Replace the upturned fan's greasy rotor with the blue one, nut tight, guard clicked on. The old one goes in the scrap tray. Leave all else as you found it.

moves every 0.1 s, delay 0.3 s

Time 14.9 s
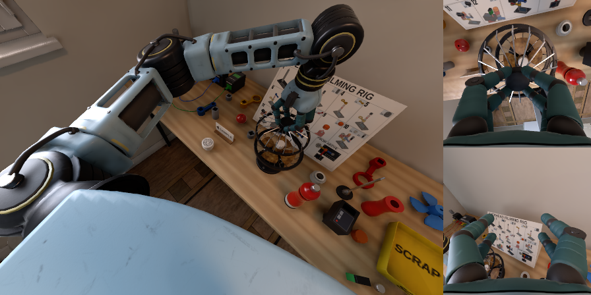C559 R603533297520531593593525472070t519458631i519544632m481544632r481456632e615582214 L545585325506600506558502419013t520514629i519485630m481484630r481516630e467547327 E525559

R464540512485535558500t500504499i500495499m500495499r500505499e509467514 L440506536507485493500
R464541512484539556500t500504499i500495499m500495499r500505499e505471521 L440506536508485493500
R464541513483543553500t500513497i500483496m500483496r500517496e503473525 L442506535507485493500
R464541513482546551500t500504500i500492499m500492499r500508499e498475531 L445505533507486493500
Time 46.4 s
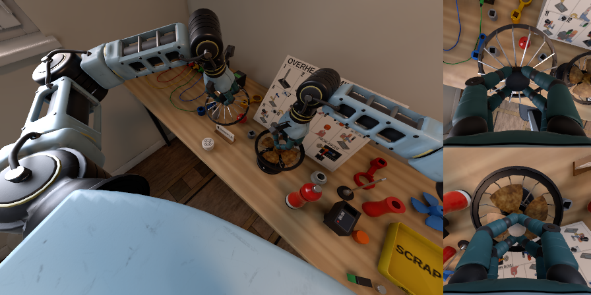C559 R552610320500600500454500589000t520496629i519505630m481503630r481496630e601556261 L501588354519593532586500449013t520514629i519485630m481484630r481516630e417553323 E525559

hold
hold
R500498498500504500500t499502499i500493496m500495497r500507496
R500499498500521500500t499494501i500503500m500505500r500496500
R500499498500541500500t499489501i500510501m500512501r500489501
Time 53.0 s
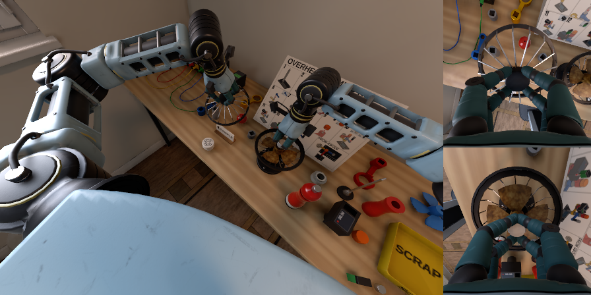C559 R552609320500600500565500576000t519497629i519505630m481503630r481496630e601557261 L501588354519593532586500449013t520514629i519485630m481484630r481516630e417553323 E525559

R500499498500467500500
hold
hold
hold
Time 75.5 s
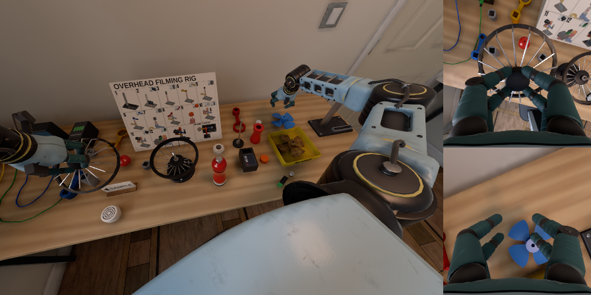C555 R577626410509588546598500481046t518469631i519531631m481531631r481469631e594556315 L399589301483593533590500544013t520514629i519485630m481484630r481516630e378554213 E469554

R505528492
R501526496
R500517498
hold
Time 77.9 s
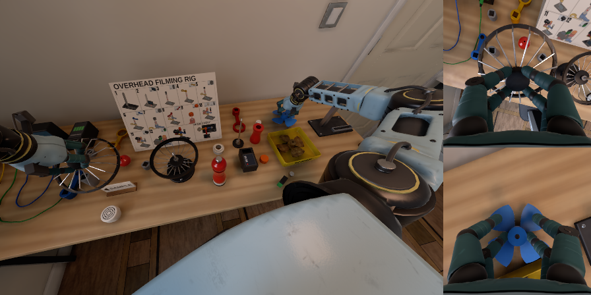C555 R582630402507589546599500485046t518469631i519531631m481522634r481478634e601555308 L399589301483593533590500544013t520514629i519485630m481484630r481516630e378554214 E469554

R451454470500486500500
R449455469500486500500
R449455468500486500500
R448456468500486500500
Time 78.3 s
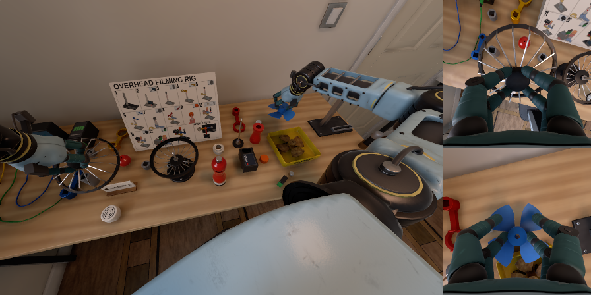C555 R572616396501588547600500497046t518469631i519531631m481522634r481478634e605552303 L399589301483593533590500544013t520514629i519485630m481484630r481516630e378554214 E469554

R447457468499485500500
R446461467499485500500
R443465466499485500500
R441472464500485500500
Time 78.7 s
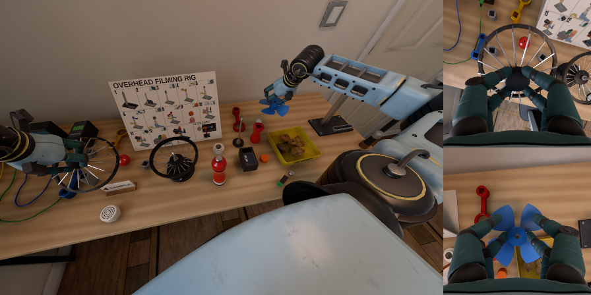C555 R554599385494588547599500514046t518469631i519531631m481522634r481478634e606551300 L399588301483593533590500544013t520514629i519485630m481484630r481516630e378553214 E469554

R439479463500485500500
R438487462500486501500e483496523
R437492462499486501500e480496526
R437496462499486501500
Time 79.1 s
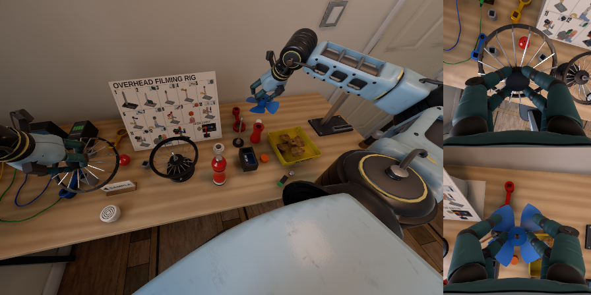C555 R537589375487588545596499530046t518469631i519531631m481522634r481478634e604551303 L399588301483593533590500544013t520514629i519485630m481484630r481516630e378553214 E469554

R437499461499485500500
R436500461500485500500
R436500462500486500500e463492532 Le499500501
R437500462500486501500e459488531
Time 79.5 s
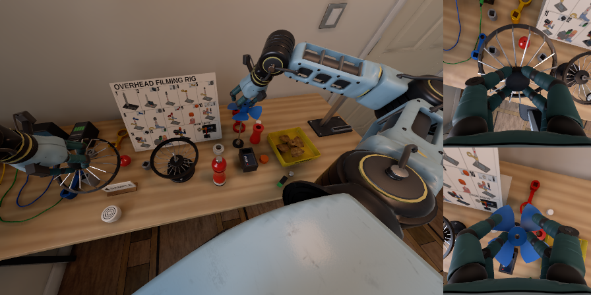C555 R519588365481589542591500542046t518469631i519531631m481522634r481478634e599551311 L399589301483593533590500544013t520514629i519485630m481484630r481516630e378553214 E469554

R438500462500486501500
R438501462500486500500
R438502462500486500500
R438502462500486501500
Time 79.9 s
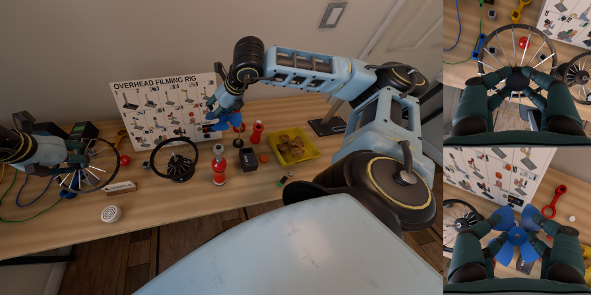C555 R496588352474589538582500557046t518469631i519531631m481522634r481478634e588550321 L399589301483593533590500544013t520514629i519485630m481484630r481516630e378553214 E469554

R438503462500486501500
R437503462500486501500
R439505462499486501500e439497511
R445512466499485501500 Le501505502
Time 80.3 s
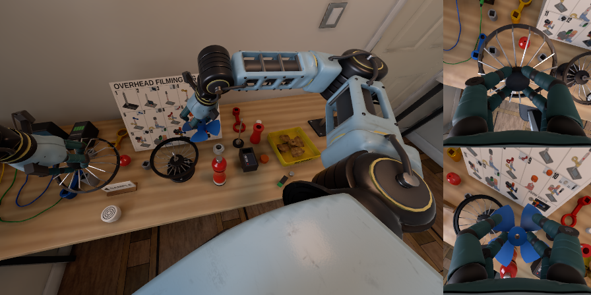C555 R476588340469589534573499569046t518469631i519531631m481522634r481478634e572547330 L399589301483593533590500544013t520514629i519485630m481484630r481516630e378553214 E469554

R455521472500486501500
R471529482500489501500
R486531491500492501500
R496524496
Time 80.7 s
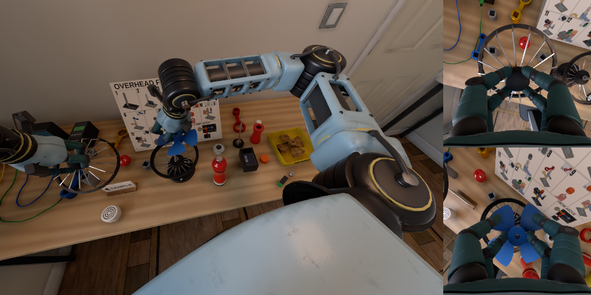C555 R459590330465589529563499578046t518469631i519531631m481522634r481478634e553546334 L399589301483593533590500544013t520514629i519485630m481484630r481516630e378553214 E469554

hold
hold
hold
hold
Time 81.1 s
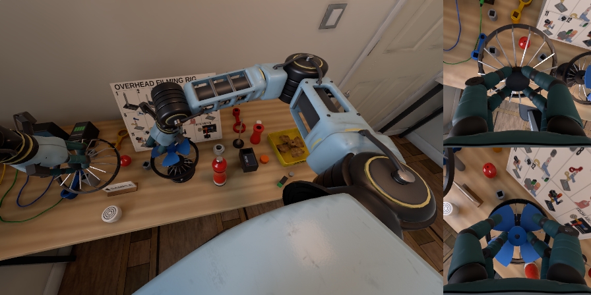C555 R452600326461589525554500584046t518469631i519531631m481522634r481478634e546550335 L399590301483593533590500544013t520514629i519485630m481484630r481516630e378555214 E469554

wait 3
R502499500
hold
R502499500
hold
hold
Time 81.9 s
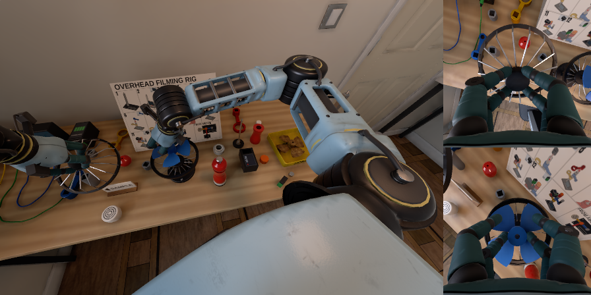C555 R452601326461589525554500584046t518469631i519531631m481522634r481478634e547551335 L399590301483593533590500544013t520514629i519485630m481484630r481516630e378555214 E469554

R502501499
R502503499
R502505499
R502506500
R501506500
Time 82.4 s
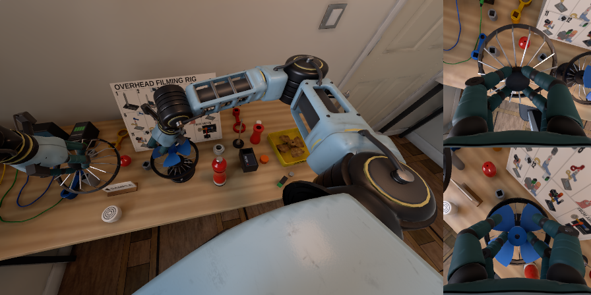C555 R452601326461589525554500584046t518469631i519531631m481522634r481478634e547551335 L399590301483593533590500544013t520514629i519485630m481484630r481516630e378555214 E469554

R501507500
R501507499
R501507499
R501507499
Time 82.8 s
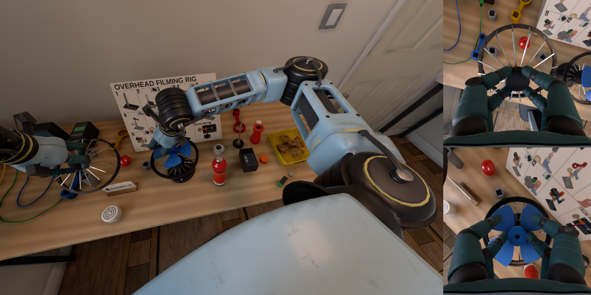C555 R452603326461589525554500584046t518469631i519531631m481522634r481478634e547552335 L399590301483593533590500544013t520514629i519485630m481484630r481516630e378555214 E469554

R501507499
R501507499
R501507499
R501506499
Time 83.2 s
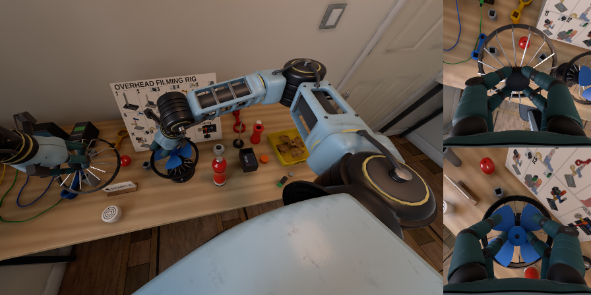C555 R452606326461589525554500584046t518469631i519531631m481522634r481478634e547553335 L399590301483593533590500544013t520514629i519485630m481484630r481516630e378555214 E469554

R501506499
R501506499
R501507500
R501507500
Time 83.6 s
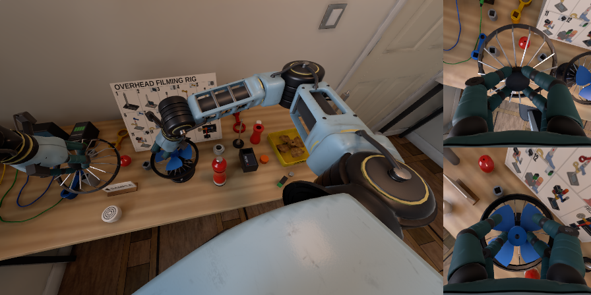C555 R452608326461589525554500584046t518469631i519531631m481522634r481478634e547554335 L399590301483593533590500544013t520514629i519485630m481484630r481516630e378555214 E469554

R502507499
R502507499
R501507499
R501507499
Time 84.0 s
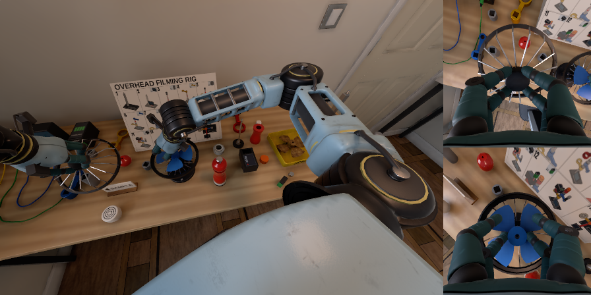C555 R452610326461589525554500584046t518469631i519531631m481522634r481478634e547555335 L399590301483593533590500544013t520514629i519485630m481484630r481516630e378555214 E469554

R501507499
R501507500
R501506500
R501505500
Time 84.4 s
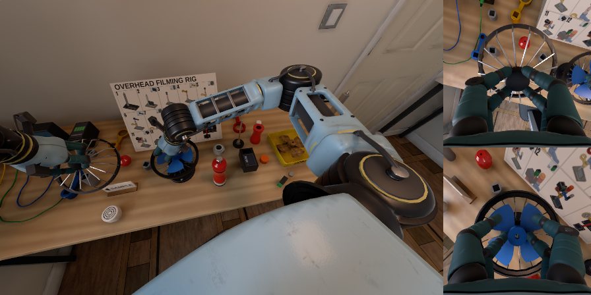C555 R452612326461589525554500584046t518469631i519531631m481522634r481478634e547557335 L399590301483593533590500544013t520514629i519485630m481484630r481516630e378555214 E469554

R501503499
hold
hold
hold
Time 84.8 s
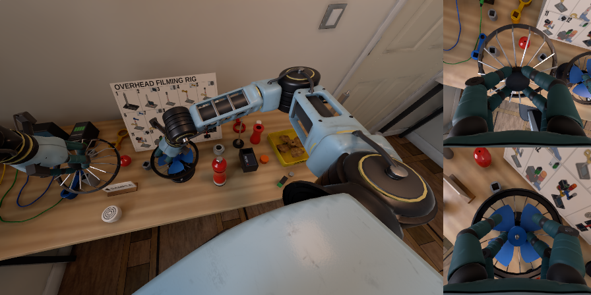C555 R452615326461589525554500584046t518469631i519531631m481522634r481478634e547558335 L399590301483593533590500544013t520514629i519485630m481484630r481516630e378555214 E469554

Rm500491498r500509498
Rm500497499r500503499
Rt500499500i500501500m500501500r500499500
R501499500t500496500i500504500m500503500r500497500
R501491500m500504500r500496500
R501481500t500501500i500501500
R502470499500501500500t500504500i500497500m500506498r500494498
R504464501500503500500i500496500m500507498r500492498
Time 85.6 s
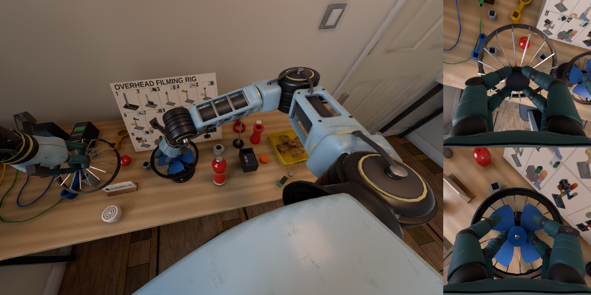C555 R452615326461589525554500584050t518467631i519533631m481525634r481476634e547558335 L399590301483593533590500544013t520514629i519485630m481484630r481516630e378555214 E469554

R516465510500505500500m500505498r500495498
R529470521500507500500m500501498r500498498
R543478531500508500500r500501499
R552484537500509500500
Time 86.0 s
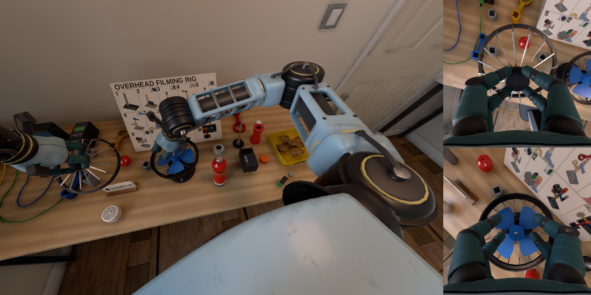C555 R453606326461589526555500583046t518470631i519532631m481531633r481469633e547555335 L399590301483593533590500544013t520514629i519485630m481484630r481516630e378555214 E469554

R556489540500509500500m500499500
R557490541500509500500
R557491541500509500500
R557491541500509499500
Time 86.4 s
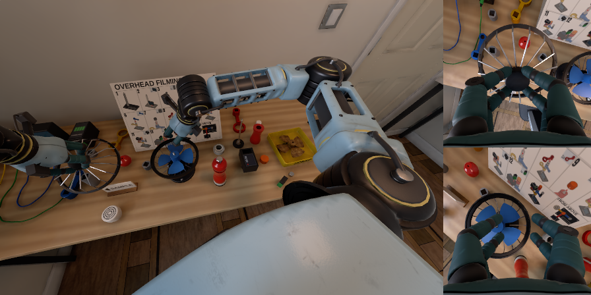C555 R464600334463589528561500579045t518470631i519531631m481531631r481469632e559552334 L399590301484593533590500544013t520514629i519485630m481484630r481516630e378555214 E469554

R557491541500509499500
R557492541501510499500
R557492541501510499500
R557493542501509500500
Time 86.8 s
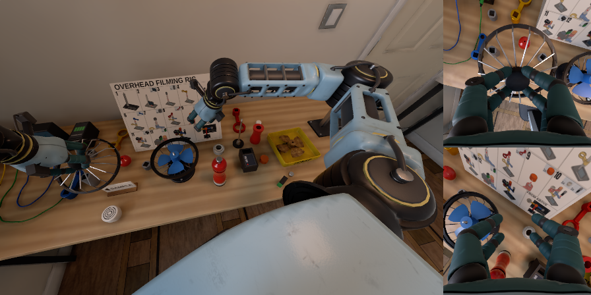C555 R481597348465588531569501573044t518470631i519531631m481530631r481469632e577551328 L399590301484593533590500544013t520514629i519485630m481484630r481516630e378555214 E469554

R556495541500509500500
R556498542500509500500
R556504541500509499500
R555511540500510499500
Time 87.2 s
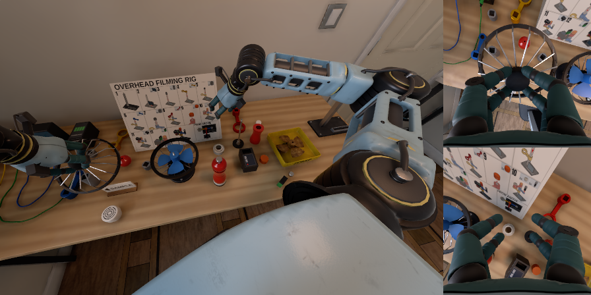C555 R499594361469588535576500566044t518470631i519531631m481530631r481469632e589552320 L399590301483593533590500544013t520514629i519485630m481484630r481516630e378555214 E469554

R552522538501510499500
R550531535501510499500
R547539533501509500500
R545542532501509500500
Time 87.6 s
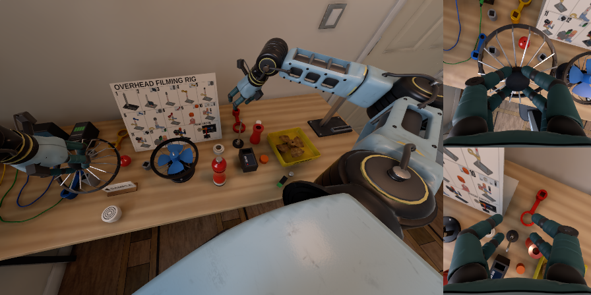C555 R517595375473589537581501558044t518470631i519531631m481530631r481469632e596552314 L399590301483593533590500544013t520514629i519485630m481484630r481516630e378555214 E469554

R544544531501509500500
R542545530501509499500
R538547527500509499500
R532548523500509499500
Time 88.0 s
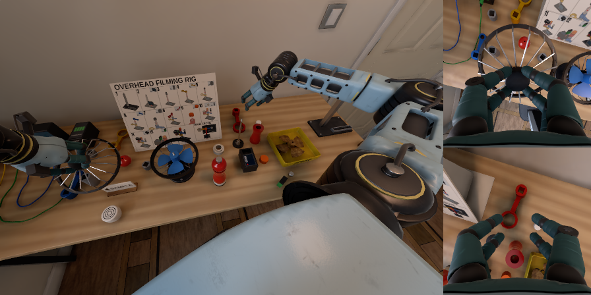C555 R534608388477589540588501548044t518470631i519531631m481530631r481469632e599553310 L399590301483593533590500544013t520514629i519485630m481484630r481516630e378555214 E469554

R522544515501507500500
R513537508501506500500
R505524502
hold
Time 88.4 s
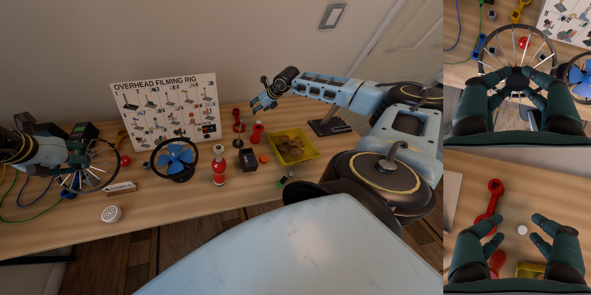C555 R544621396481589542591500541044t518470631i519531631m481530631r481469632e598555311 L399590301483593533590500544013t520514629i519485630m481484630r481516630e378555214 E469554

hold
hold
R499500499
hold
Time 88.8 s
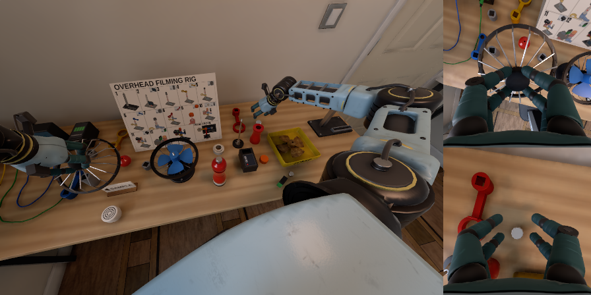C555 R548631398483589543593500536044t518470631i519531631m481530631r481469632e597557313 L399590301483593533590500544013t520514629i519485630m481484630r481516630e378555214 E469554

R500501499
R500508499
R501516499
R501521499
R501522499
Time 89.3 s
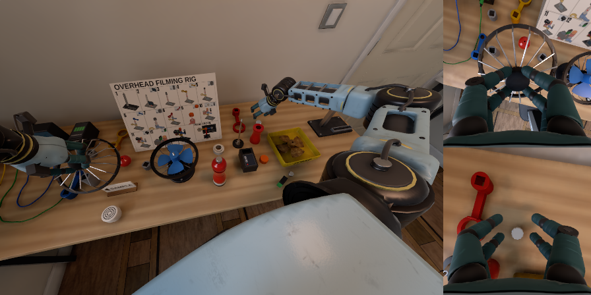C555 R548631398483589543593500536044t518470631i519531631m481530631r481469632e596557313 L399590301483593533590500544013t520514629i519485630m481484630r481516630e378555214 E469554

R500521499
R500519499
R500513498
R500507498
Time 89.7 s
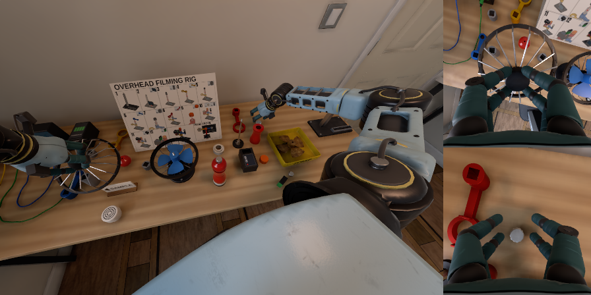C555 R548638398483589543593500536044t518470631i519531631m481530631r481469632e595558314 L399590301483593533590500544013t520514629i519485630m481484630r481516630e378555214 E469554

hold
hold
hold
hold
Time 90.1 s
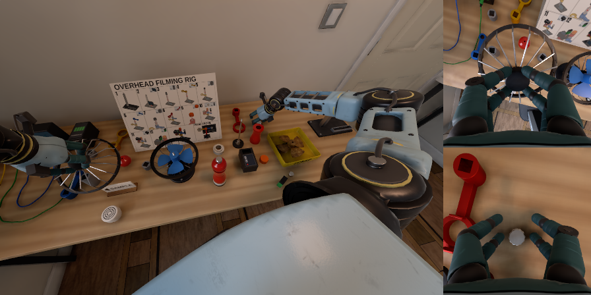C555 R548642398483589543593500536044t518470631i519531631m481530631r481469632e594560315 L399590301483593533590500544013t520514629i519485630m481484630r481516630e378555214 E469554

hold
hold
R499498498
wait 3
Rm500492500r500508500
Rm500491502r500509502
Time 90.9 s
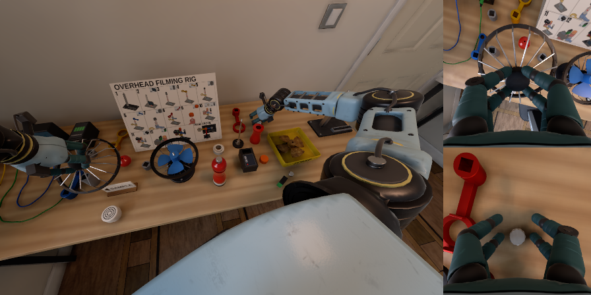C555 R548642398483589543593500536044t518470631i519531631m481530631r481469632e594560315 L399590301483593533590500544013t520514629i519485630m481484630r481516630e378555214 E469554

Rm500491501r500509501
Rm500490501r500510501
Rm500489499r500512499
Rm500488499r500512499
Rm500487497r500514497
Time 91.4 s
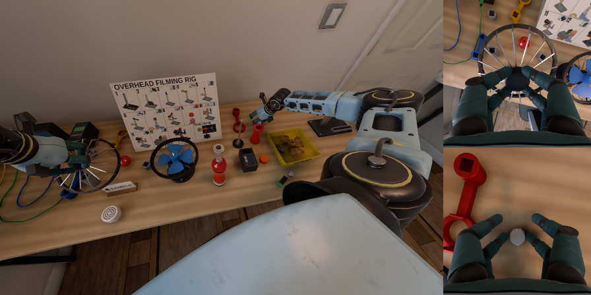C555 R548642398483589543593500536044t518470631i519531631m481523633r481477633e594560315 L399590301483593533590500544013t520514629i519485630m481484630r481516630e378555214 E469554

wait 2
R500488499m500487497
R499475498500498500500
R494460495500496500500
R487450489500494500500
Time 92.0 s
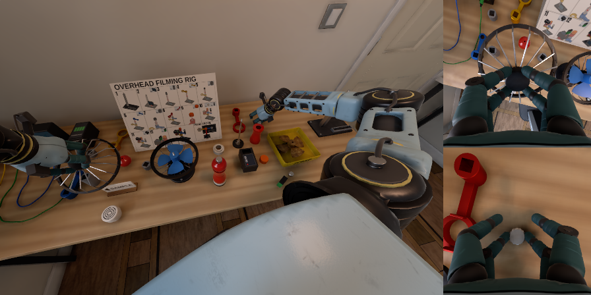C555 R548642398483589543593500536044t518470631i519531631m481519634r481481634e594560315 L399590301483593533590500544013t520514629i519485630m481484630r481516630e378555214 E469554

R477446482500493500500
R469445476500492500500
R464446472500491500500
R463446471500491500500
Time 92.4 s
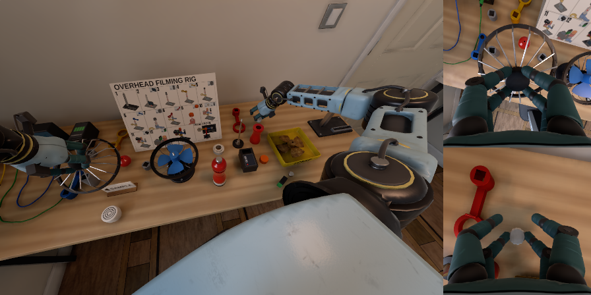C555 R546632397482589543592500539044t518470631i519531631m481519634r481481634e596557313 L399590301483593533590500544013t520514629i519485630m481484630r481516630e378555214 E469554

R462446470500491500500
R461447470500491500500
R460449468499491500500
R457454467499491500500
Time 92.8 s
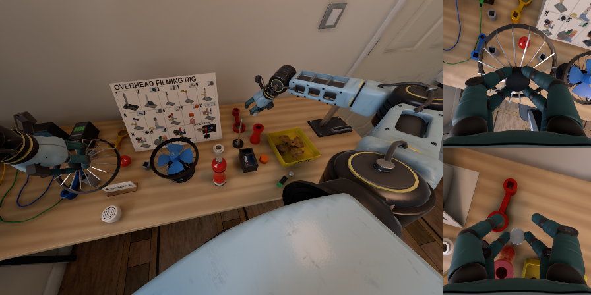C555 R536615389478588541588500547044t518470631i519531631m481519635r481481634e599554310 L399590301483593533590500544013t520514629i519485630m481484630r481516630e378555214 E469554

R453464463499491500500
R448475460500491500500
R445485458500491500500e480499520 Le500500502
R444493457500491501500e476499522
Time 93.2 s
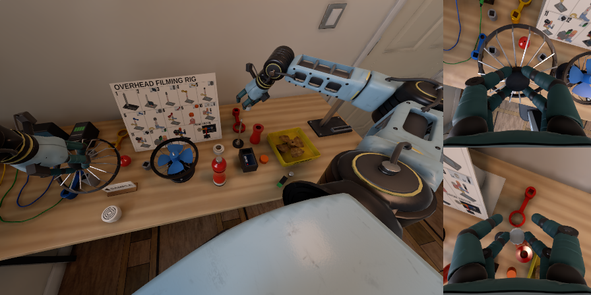C555 R524599380475588539584500555044t518470631i519531631m481519635r481481634e598553311 L399590301483593533590500544013t520514629i519485630m481484630r481516630e378555214 E469554

R444497457500491501500
R444499457500491500500
R444500456500491500500
R444501456500491500500
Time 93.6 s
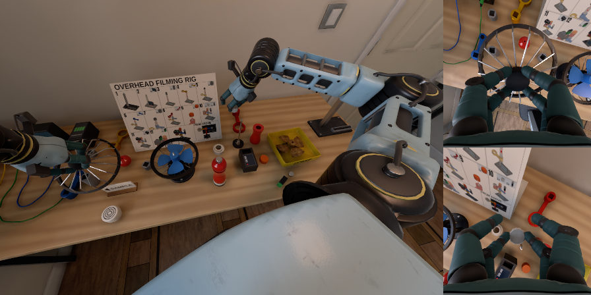C555 R507593367471589536578499563044t518470631i519531631m481519635r481481634e593553317 L399590301483593533590500544013t520514629i519485630m481484630r481516630e378555214 E469554

R444501456499491501500e455501525
R444501456499491501500
R444501457500492501500
R444501457500491500500
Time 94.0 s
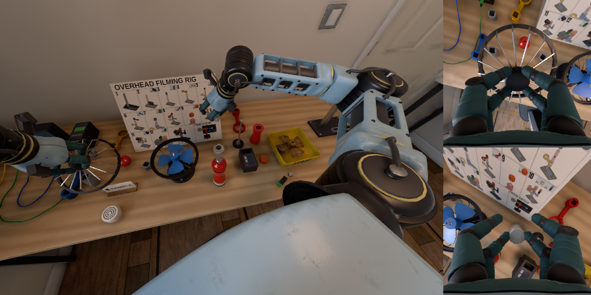C555 R491593356469589534572499569044t518470631i519531631m481519635r481481634e582554325 L399590301483593533590500544013t520514629i519485630m481484630r481516630e378555214 E469554

R444501456500491500500
R445503457500491501500
R452511462500491501500
R462521469500492501500
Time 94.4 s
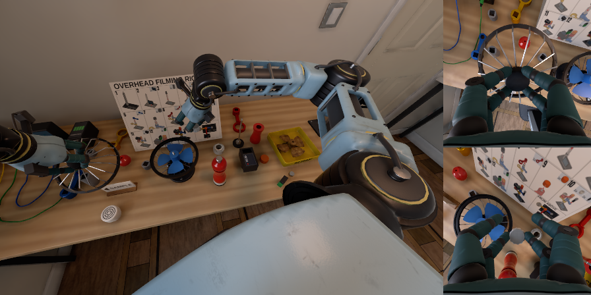C555 R473593342465589531566500575044t518470631i519531631m481519635r481481634e566553332 L399589301483593533590500544013t520514629i519485630m481484630r481516630e378555214 E469554

R476528480500493501500
R489530489
R497522496500497501500
R501513499
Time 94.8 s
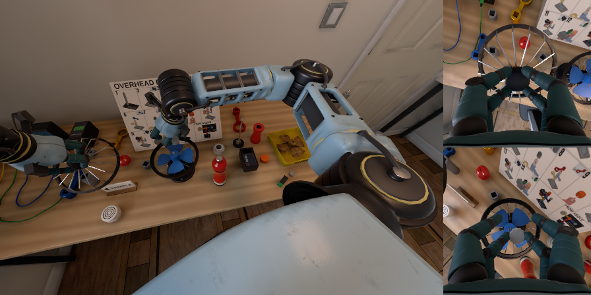C555 R455596329463589527557499582044t518470631i519531631m481519635r481481634e549554335 L399589301483593533590500544013t520514629i519485630m481484630r481516630e378555214 E469554

hold
hold
hold
hold
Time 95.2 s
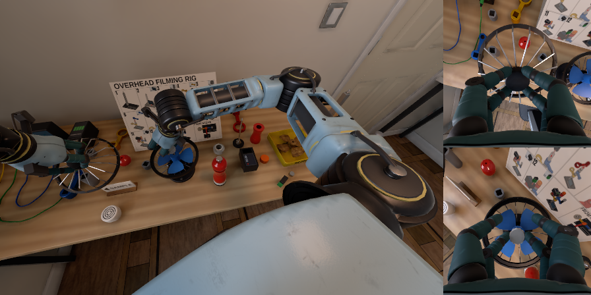C555 R452604326461589525554500584044t518470631i519531631m481519635r481481634e546558335 L399589301483593533590500544013t520514629i519485630m481484630r481516630e378555214 E469554

hold
hold
R502499500
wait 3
R501500499
R502502499
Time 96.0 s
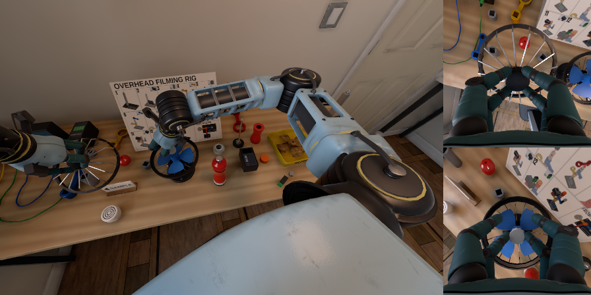C555 R452604326461588525554500584044t518470631i519531631m481519635r481481634e547558335 L399589301483593533590500544013t520514629i519485630m481484630r481516630e378555214 E469554

R503504499
R503506499
R502507499
R501507499
R501507499
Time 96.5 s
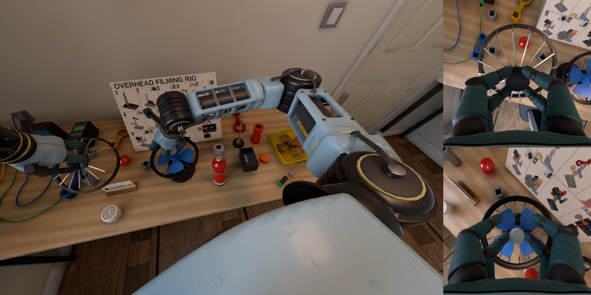C555 R452605326461588525554500584044t518470631i519531631m481519635r481481634e547558335 L399589301483593533590500544013t520514629i519485630m481484630r481516630e378555214 E469554

R501507499
R501507499
R501505499
R501499499
